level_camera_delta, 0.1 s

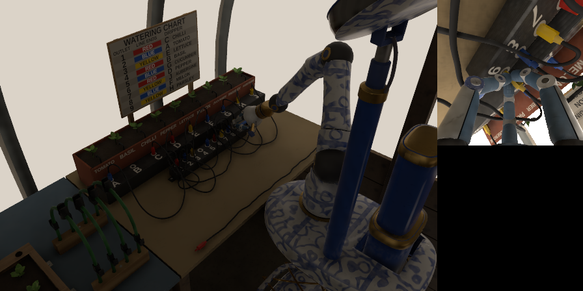R 62 978 1396, -61 67 42, -58 -74 35, 3, tips 0 -5 143, 10 4 145, -12 4 145. Base. Camera 1037, -1 62 79, 100 1 0

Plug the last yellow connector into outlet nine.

R502504499494501491497t500510494i481491487m519491488 B500500500
